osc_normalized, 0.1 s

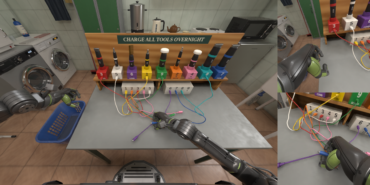R 371 -93 -1, 2 46 -89, 100 4 5, 12, tips 17 28 107, 17 66 108, 6 44 74, -10 40 66, -21 39 59. L 431 334 146, 16 -44 -88, -96 -28 -3, 17, tips 17 -24 106, 17 -69 108, 7 -43 74, -10 -40 66, -21 -40 59. Base. Head 0 46. Camera 101 1 557, 70 0 -72, 0 -100 0

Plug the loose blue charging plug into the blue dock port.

[0.000, 0.000, 0.000, 0.000, 0.000, 0.000, 0.87, 0.000, 0.000, 0.000, 0.000, 0.000, 0.000, 0.000, 0.000, 0.000, 0.000, 0.000, 0.000, 0.000, 0.000, 0.000, 0.000, 0.000, 0.000, 0.000, 0.000, 0.000, 0.64, 0.000, 0.000, 0.000, 0.000, 0.000, 0.000, 0.000, 0.000, 0.000, 0.000, 0.000, 0.000, 0.000, 0.000, 0.000, 0.000, 0.000, 0.000, 0.000, 0.000]
